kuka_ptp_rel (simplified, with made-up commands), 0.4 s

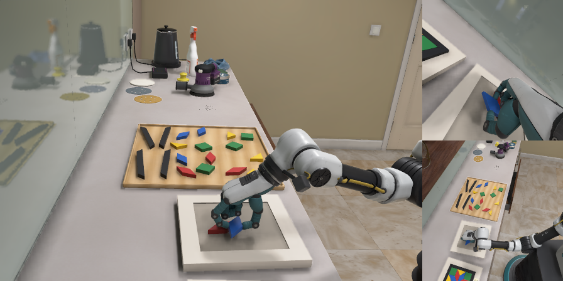R joints 26 -6 84 -16 -69 14, 596 -220 34, 9 -3 -100, 97 -23 9, 15, tips 17 26 107, 18 67 108, 6 45 63, -10 43 56, -22 42 51. Torso joints 447. Base. Camera 925 450 548, -34 -86 -38, -94 34 6

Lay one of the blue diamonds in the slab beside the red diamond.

PTP_REL {A1 1.51, A2 0.70, A3 -2.14, A4 1.98, A5 -2.14, A6 0.22}
GRIP(0.3)
